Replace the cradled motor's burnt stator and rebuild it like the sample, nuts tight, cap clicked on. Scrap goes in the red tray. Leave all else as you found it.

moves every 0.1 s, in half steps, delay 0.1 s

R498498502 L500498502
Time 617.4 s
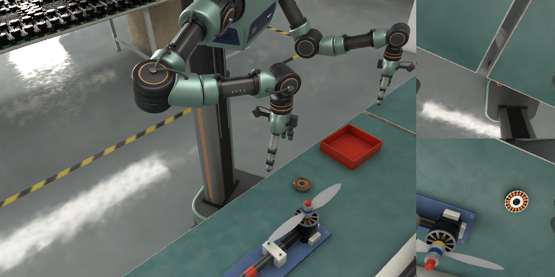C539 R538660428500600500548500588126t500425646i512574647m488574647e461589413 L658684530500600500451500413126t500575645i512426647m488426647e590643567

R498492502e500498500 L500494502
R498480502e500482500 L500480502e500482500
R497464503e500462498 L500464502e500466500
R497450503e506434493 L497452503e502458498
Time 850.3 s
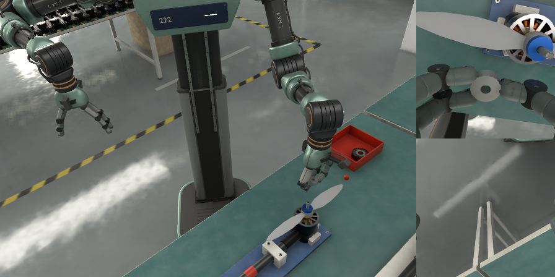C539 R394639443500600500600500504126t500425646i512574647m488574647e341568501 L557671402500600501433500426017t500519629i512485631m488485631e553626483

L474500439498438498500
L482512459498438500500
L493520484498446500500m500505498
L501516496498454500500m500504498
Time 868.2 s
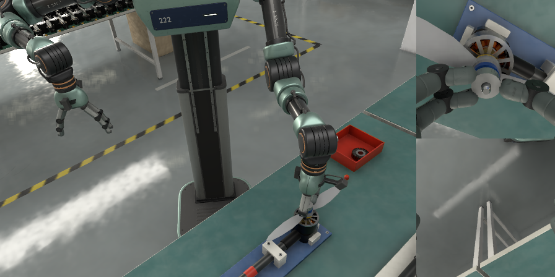C539 R394639443500600500600500504126t500425646i512574647m488574647e341568501 L552679390500600500437500423017t500520629i512485631m488486630e546620469

L502498500500616500500t500492496
L502498500500614502500t500491496i500509496m500507496
L502498500500614502500m500507497
L502498500500614502500
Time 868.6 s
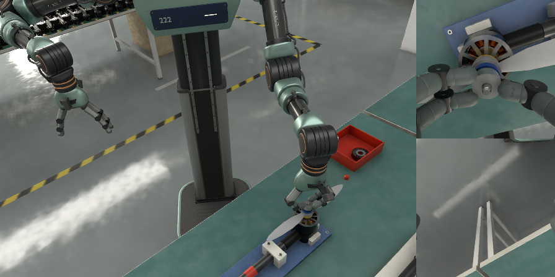C539 R394639443500600500600500504126t500425646i512574647m488574647e341568501 L552679390500600500401500485016t500519629i512485630m488487630e546620469

L500498500500614502500
L500498502500616502500
L500498502500614502500
L500498502500616500500
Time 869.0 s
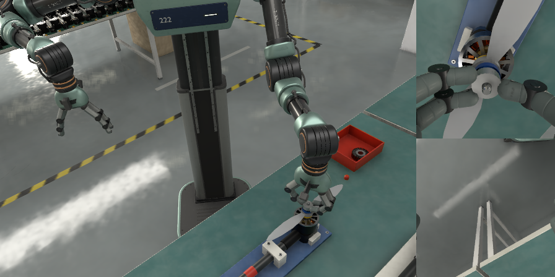C539 R394639443500600500600500504126t500425646i512574647m488574647e341568501 L552679390500600500422500562016t500519629i512485631m488487630e546620469

L500498502500616500500
L499498504500616500500
L499498504502616502500
L499498504502614500500
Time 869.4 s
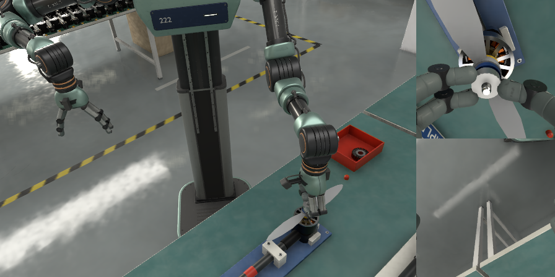C539 R394639443500600500600500504126t500425646i512574647m488574647e341568501 L552679389500600500504500600016t500519629i512485631m488486631e546620469

L499500504502614500500
L501500504500614500500
L501498504500614500500
L501498504500616500500
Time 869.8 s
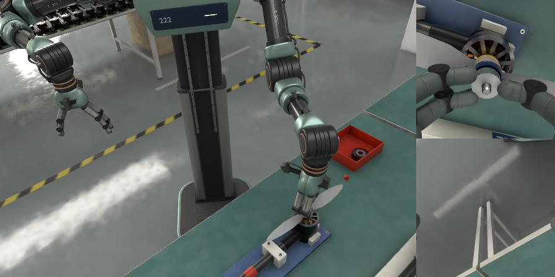C539 R394639443500600500600500504126t500425646i512574647m488574647e341568501 L552679389500600500568500573016t500519629i512485631m488486631e546620469

L501500504502616500500
L503498505502616500500
L503498505500616500500
L503500505500616500500
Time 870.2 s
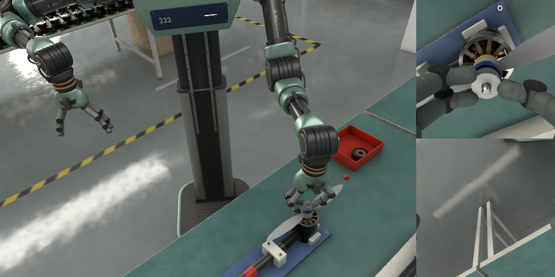C539 R394639443500600500600500504126t500425646i512574647m488574647e341568501 L551679389499600501599501487016t500519629i512485631m488487631e546620469

L503498505498612500500
L503498505498614500500
L503500503500614500500
L503498503500600498500
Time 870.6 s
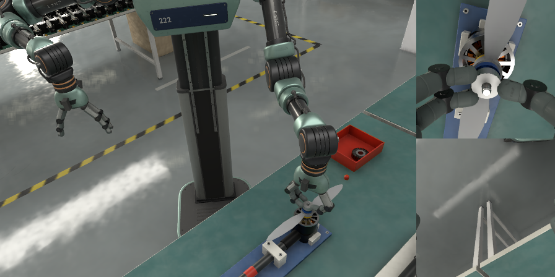C539 R394639443500600500600500504126t500425646i512574647m488574647e341568501 L551679389500600500566501425016t500519629i512485631m488487631e546620469

L503498503498582500500
L503498503498550500500
L503498503498520500500t500494497
Lt500493497
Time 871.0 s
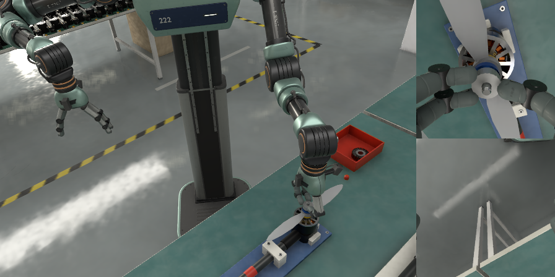C539 R394639443500600500600500504126t500425646i512574647m488574647e341568501 L551679390500600500523500403016t500519629i512485631m488487631e546620469

Lt500492497m500508496
Lt500494497i500507496m500506497
L504498501500498500500t500498499i500502499m500502499
Lt500501500i500499500m500499500
L504498501500496500500t500502500i500498500m500498500
L503498503500492500500t500503500i500496500m500496500
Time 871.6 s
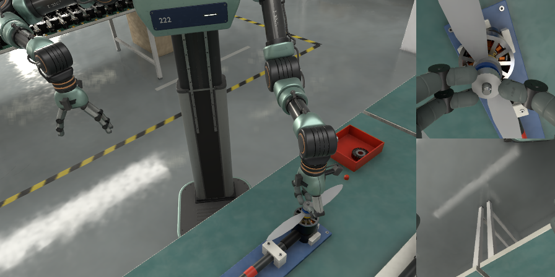C539 R394639443500600500600500504126t500425646i512574647m488574647e341568501 L551679390500600500523500403018t500520629i512484631m488486631e546620469

L503500503500468500500t500505500i500495500m500495500
L503500503498438500500t500505500i500493500m500490500
L502498502498410500500t500502500m500493500
L502498502500396500500
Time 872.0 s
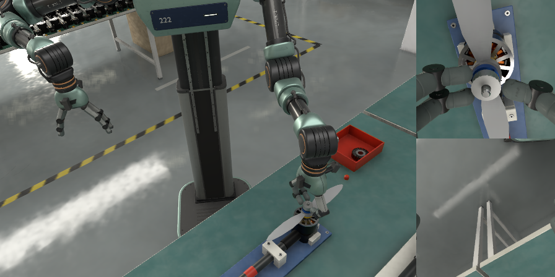C539 R394639443500600500600500504126t500425646i512574647m488574647e341568501 L552679390501600500552500415029t500525629i512479631m488480631e546620469

L500498500500388500500
L500498500500384500500
L502498502500384500500
L502498502500386500500
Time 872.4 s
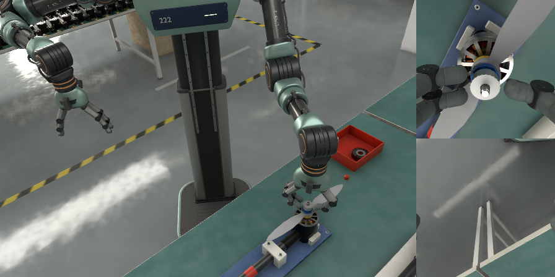C539 R394639443500600500600500504126t500425646i512574647m488574647e341568501 L552679389500600501595500469031t500525629i512476631m488477631e546620469

L502498502498386500500
L502498502498384500500
L502498502500384500500
L502498502500384500500
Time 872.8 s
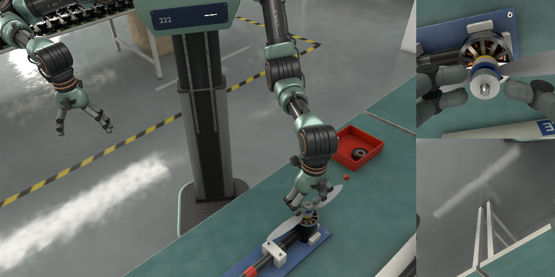C539 R394639443500600500600500504126t500425646i512574647m488574647e341568501 L552679390500600500582500558031t500525629i512476631m488477631e546620469

L502498502500386500500
L502500502500384500500
L502498502500388500500
L502498502500386500500
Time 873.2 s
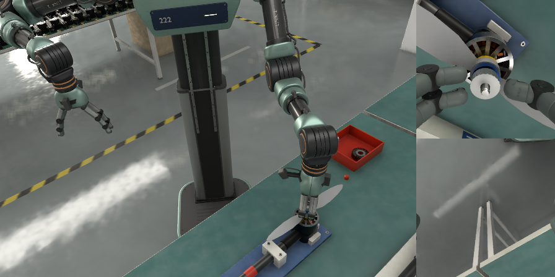C539 R394639443500600500600500504126t500425646i512574647m488574647e341568501 L552679390500600501523499597031t500525629i512476631m488477631e546620469

L502498502500386500500
L502498502500388500500
L502498502498386500500
L502498502498386500500
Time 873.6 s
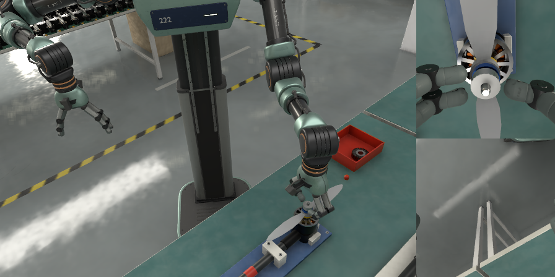C539 R394639443500600500600500504126t500425646i512574647m488574647e341568501 L552679390500600501444499583031t500525629i512476631m488477631e546620469

L502500502500384500500
L502498502500386500500
L502498502500386500500
L502498502500384500500
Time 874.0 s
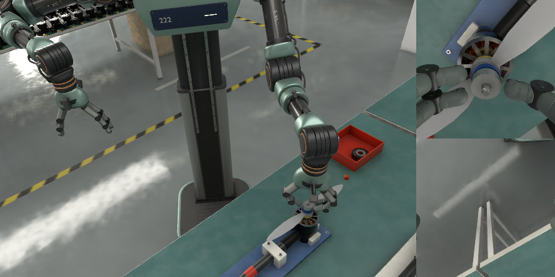C539 R394639443500600500600500504126t500425646i512574647m488574647e341568501 L552679390500600500400500504031t500525629i512476631m488477631e546620469

L502498502500386500500
L502498502500388498500
L502498502500386500500
L500498502500386500500t500494500i500505500m500504500
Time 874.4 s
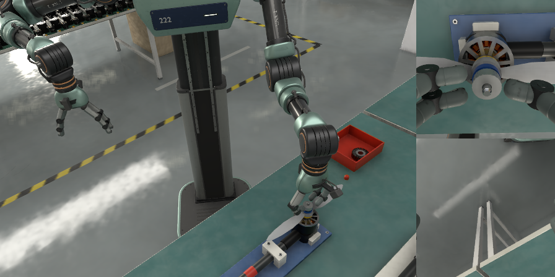C539 R394639443500600500600500504126t500425646i512574647m488574647e341568501 L552679390500600500422500437031t500525629i512476631m488477631e546620469

L502500502500400500500t500493500m500505500
L500498502500416500500i500506500m500505500
L502498502500452500500t500501500i500506500m500505500
Li500506500m500505500
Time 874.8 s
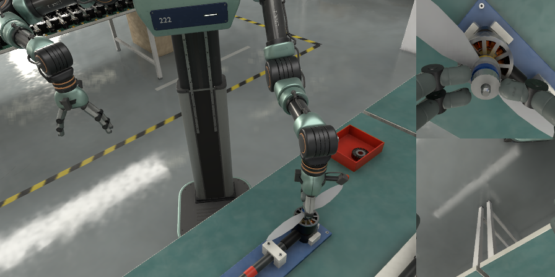C539 R394639443500600500600500504126t500425646i512574647m488574647e341568501 L552679389500600500483500401022t500520630i512481631m488481631e546620469

Li500506500m500505500
L503498503500508500500i500501500m500505500
L502498500500532500500i500500499m500505500
L502500500500562500500t500497499i500503498m500501499
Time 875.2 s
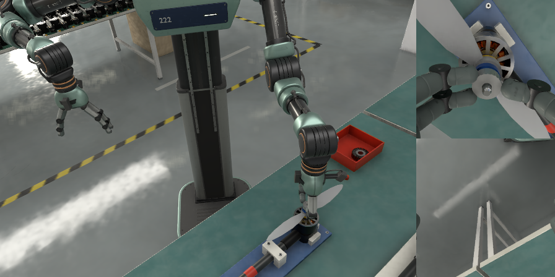C539 R394639443500600500600500504126t500425646i512574647m488574647e341568501 L552679390500600500489500401020t500522630i512485632m488486631e546620469

L502500500500590500500t500493497i500506497m500503498
L502500500500606502500t500491496i500509496m500505496
L502498500500614502500
L502498500500614502500t500492496m500506496
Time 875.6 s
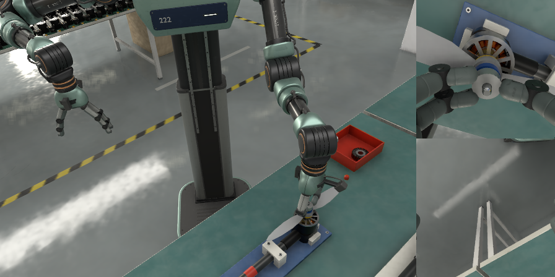C539 R394639443500600500600500504126t500425646i512574647m488574647e341568501 L552679390500600501429500430017t500520629i512485631m488487630e546620469

L502498500500614500500i500509496
L502498500500614500500
L500498500500614502500
L500498502500614502500
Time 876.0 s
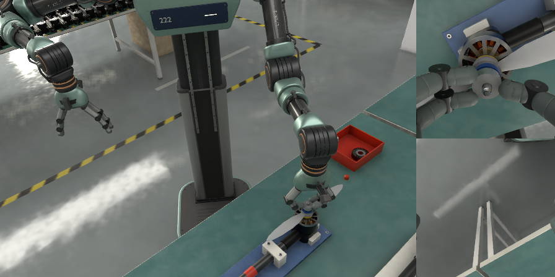C539 R394639443500600500600500504126t500425646i512574647m488574647e341568501 L552679390501600500400501505017t500520629i512485631m488487630e546620469

L500498502500614502500
L500498502500614502500
L500498502500616500500
L499498504500616500500
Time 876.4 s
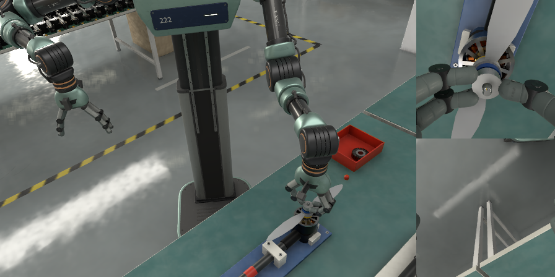C539 R394639443500600500600500504126t500425646i512574647m488574647e341568501 L552679389500600500428500570017t500520629i512485631m488487630e546620469

L499498504502614500500
L499498504502616500500
L499498504502616500500
L501498504500614500500
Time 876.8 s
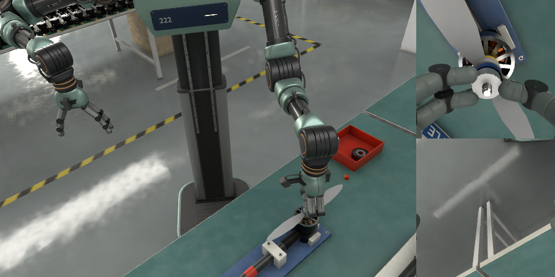C539 R394639443500600500600500504126t500425646i512574647m488574647e341568501 L552679389500600500504500600017t500520629i512485631m488487630e546620469

L501498504500616500500
L501498506500614500500
L501498504502614500500
L503498505502616500500
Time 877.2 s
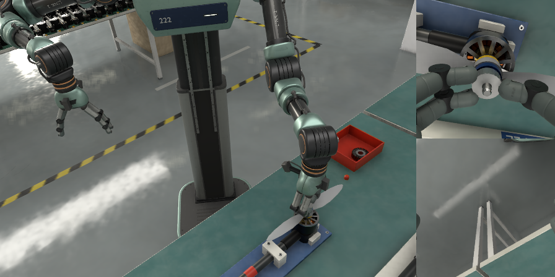C539 R394639443500600500600500504126t500425646i512574647m488574647e341568501 L552679389500600500575500566017t500520629i512485631m488487630e546620469

L503498505500618500500
L503498505500616500500
L503498505500612500500
L503498505500614500500
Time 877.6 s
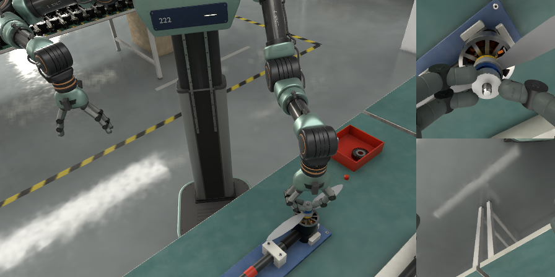C539 R394639443500600500600500504126t500425646i512574647m488574647e341568501 L551679389500600500599500488017t500520629i512485631m488487630e546620469

L505498503500614500500
L505498503500614500500
L505498503498602500500
L503498503498582500500
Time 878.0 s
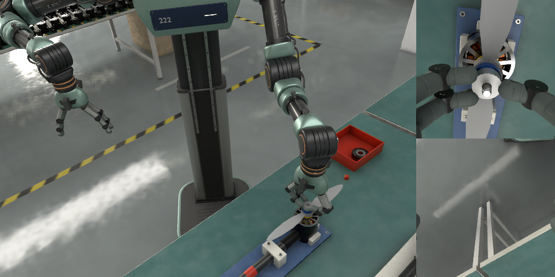C539 R394639443500600500600500504126t500425646i512574647m488574647e341568501 L551679390500600501558501419017t500520629i512485631m488487630e546620469

L504498501500550500500
hold
Lt500493497m500505497
Lt500492496i500510495m500506497
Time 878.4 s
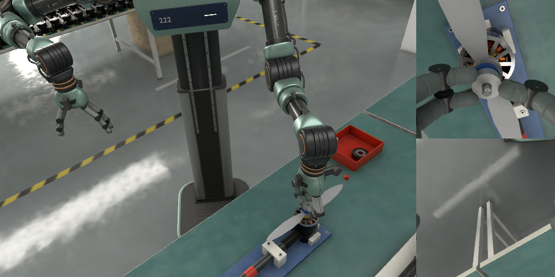C539 R394639443500600500600500504126t500425646i512574647m488574647e341568501 L551679390500600501523501403017t500520629i512485631m488487630e546620469

Lt500494497i500508496m500505498
Lt500498499i500503499m500502499
L504498501498498500500t500501500i500499500m500499500
Lt500502500i500498500m500498500
L503498503500492500500t500504500i500496500m500496500
L503498503500466500500t500505500i500496500m500495500
L503498503500438500500t500505500i500493500m500492500
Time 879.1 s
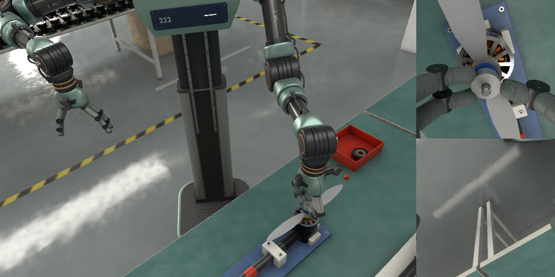C539 R394639443500600500600500504126t500425646i512574647m488574647e341568501 L552679390501600500525500403021t500522629i512483631m488485631e546620469

L502498502500412500500t500501500
L502498502500396500500i500497499
L500498502498388500500
L502500502498386500500
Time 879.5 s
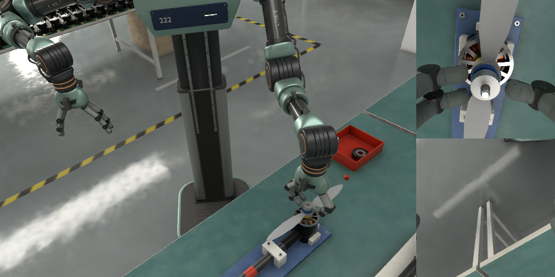C539 R394639443500600500600500504126t500425646i512574647m488574647e341568501 L552679390500600501575500433031t500525629i512477631m488477631e546620469

L502500502500386500500
L502498502500386500500
L502498502500386500500
L502498502500386500500
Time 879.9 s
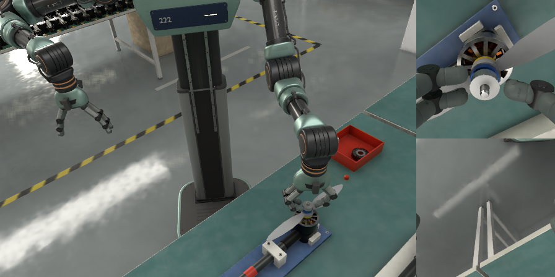C539 R394639443500600500600500504126t500425646i512574647m488574647e341568501 L552679390500600500598500519031t500525629i512477630m488477631e546620469

L502498502500384500500
L500498502500384500500
L502498502500386500500
L502498502498384500500
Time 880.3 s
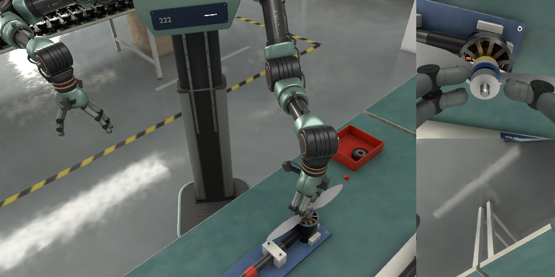C539 R394639443500600500600500504126t500425646i512574647m488574647e341568501 L552679390500600501561499580031t500525629i512477630m488477631e546620469

L502498502498386500500
L502500502500384500500
L502498502500386500500
L502498502500386500500
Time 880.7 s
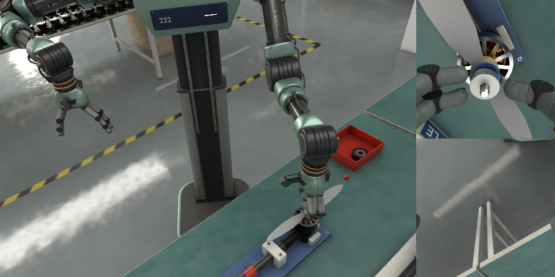C539 R394639443500600500600500504126t500425646i512574647m488574647e341568501 L552679390500600500472500596031t500525629i512477630m488477631e546620469

L502498502500386500500
L502498502500388500500
L502498502500384500500
L502500502500384500500
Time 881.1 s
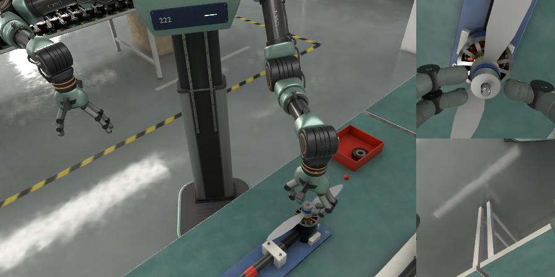C539 R394639443500600500600500504126t500425646i512574647m488574647e341568501 L552679390500600500410500544031t500525629i512477630m488477631e546620469

L502498502500386500500
L502498502500388498500
L502498502500386498500
L500498502500386500500
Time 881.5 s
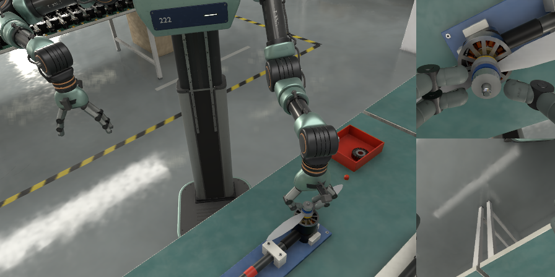C539 R394639443500600500600500504126t500425646i512574647m488574647e341568501 L552679390500600500407500464031t500525629i512477630m488477631e546620469

L500498500498384500500
L502498502498390500500t500494500i500504500m500504500
L502500502500400500500i500505500m500505500
L502498502500416500500m500505500
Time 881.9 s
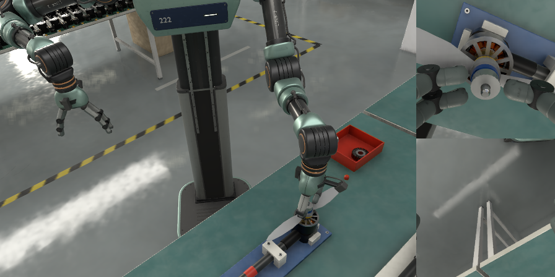C539 R394639443500600500600500504126t500425646i512574647m488574647e341568501 L552679390500600500462500408027t500522629i512479630m488478631e546620469

L502498502500450500500t500501500i500505500m500505500
Li500505500m500505500
Li500505500m500505500
Li500505500m500505500
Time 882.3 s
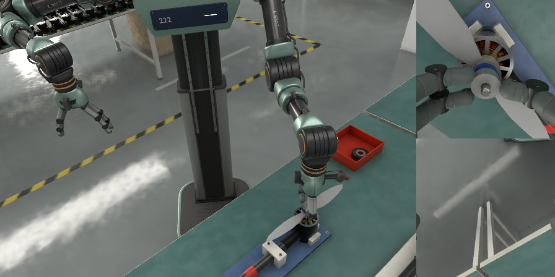C539 R394639443500600500600500504126t500425646i512574647m488574647e341568501 L552679390500600500491500400021t500521629i512484630m488483631e546620469

Li500505500m500505500
L502498500t500498500i500501500m500501500
L502498498500504500500t500492497i500504497m500504497
L502498498500522500500t500487494i500508495m500508495
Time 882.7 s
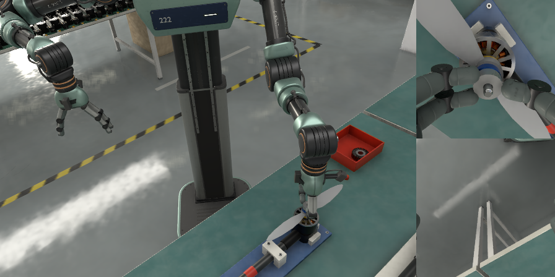C539 R394639443500600500600500504126t500425646i512574647m488574647e341568501 L552679390500600500491500400018t500522629i512487631m488487631e546620469

L502498500500544500500t500484491i500512492m500512492
L502498500500564500500t500486492m500513492
L502498500500576500500t500485492i500514492m500515492
L502498500500580502500t500487493i500513493m500514493
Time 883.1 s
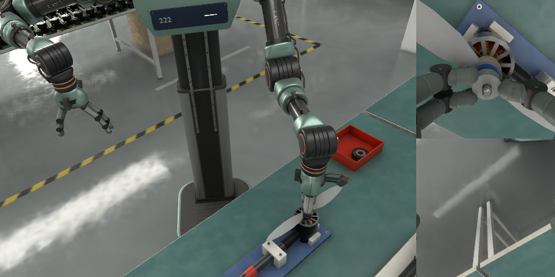C539 R394639443500600500600500504126t500425646i512574647m488574647e341568501 L552679390500600501463501407016t500519629i512486631m488486631e546620469

L502498500500580502500t500487494i500512494m500513493
L502498502498582502500t500489495i500511495m500511494
L500498502498580500500
L500500502500578500500
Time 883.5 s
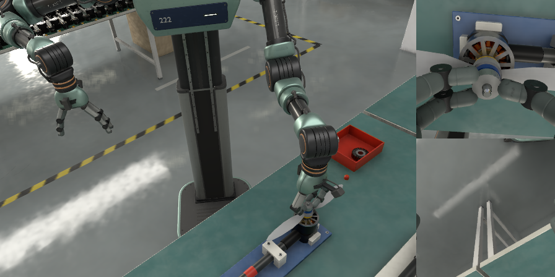C539 R394639443500600500600500504126t500425646i512574647m488574647e341568501 L552679390500600500418500443016t500519629i512486631m488486631e546620469

L500500502500580500500
L500500502500582502500t500488494i500512493m500513493
L500500502500582502500t500486493i500513493m500514492
L500500502502580500500t500485492i500514492m500515492
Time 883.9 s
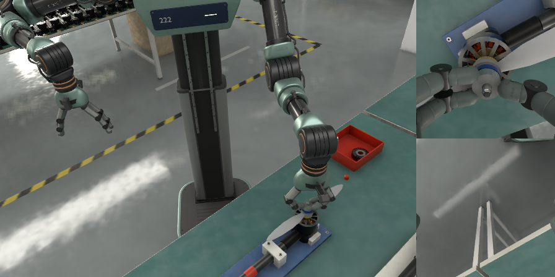C539 R394639443500600500600500504126t500425646i512574647m488574647e341568501 L552679390500600500400500498016t500519629i512486631m488486631e546620469

L500500502502580500500
L499500504500582502500
L502498502500484500500
hold
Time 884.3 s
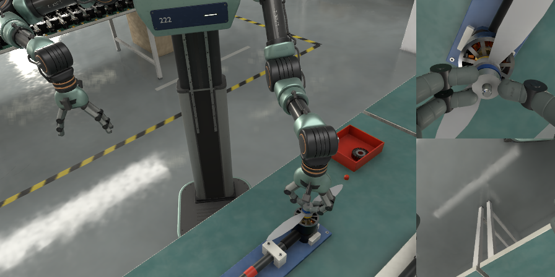C539 R394639443500600500600500504126t500425646i512574647m488574647e341568501 L552679390500600500416500554016t500519629i512486631m488486631e546620469

hold
hold
hold
L500498502500514500500t500483490i500515490m500517489
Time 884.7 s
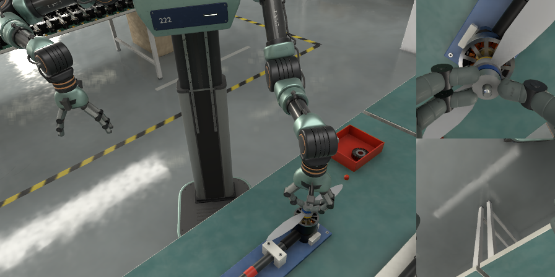C539 R394639443500600500600500504126t500425646i512574647m488574647e341568501 L552679389501600500406501533016t500519629i512487631m488486632e546620469

L500498502500528500500t500481488i500517489m500519488
L500498502500536502500t500482489i500517490m500518489
L502498502500536502500t500481488i500517489m500518488
L502498502500522500500t500480487i500518488
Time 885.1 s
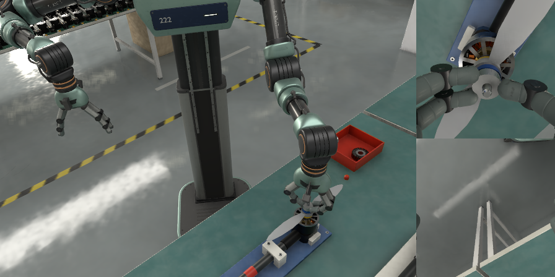C539 R394639443500600500600500504126t500425646i512574647m488574647e341568501 L552679389501600500414500551016t500519630i512486631m488486632e546620469

hold
hold
L500500502500504502500t500484491i500515491m500514491
Lt500494497i500506497m500505497
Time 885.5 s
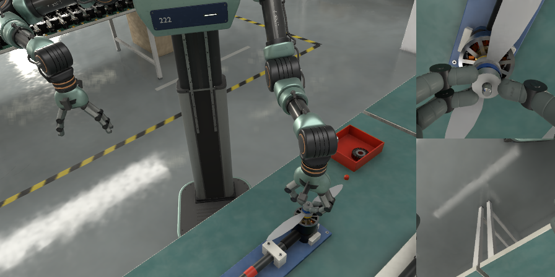C539 R394639443500600500600500504126t500425646i512574647m488574647e341568501 L552679390501600500417501555016t500519630i512486631m488487632e546620469

Lt500501500i500499500m500499500
L500498500500506500500t500502500i500498500m500498500
Lt500504500i500497500m500496500
L502494500500502500500t500505500i500496500m500495500
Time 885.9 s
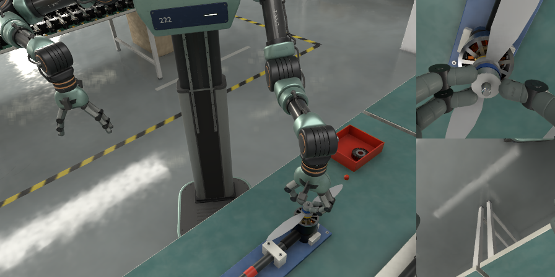C539 R394639443500600500600500504126t500425646i512574647m488574647e341568501 L552679390501600500418500557019t500521630i512484631m488485632e546620469

L502482502t500509500i500491500m500488499
L503470503500498500500t500504500
L510466512500500500500t500501500i500494499m500494499
L520466523500504500500t500494500i500501499m500502499
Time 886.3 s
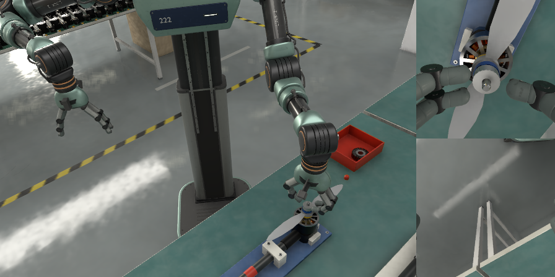C539 R394639443500600500600500504126t500425646i512574647m488574647e341568501 L552676389501600500418500557034t500528630i512478632m488476631e546620469

L539478545500508502500t500490498i500506498m500506498
L558492564500510502500t500494500i500504500m500503500
L569504578500510500500t500497499i500502499m500502499
L576512584500510500500t500492496i500507497m500507497
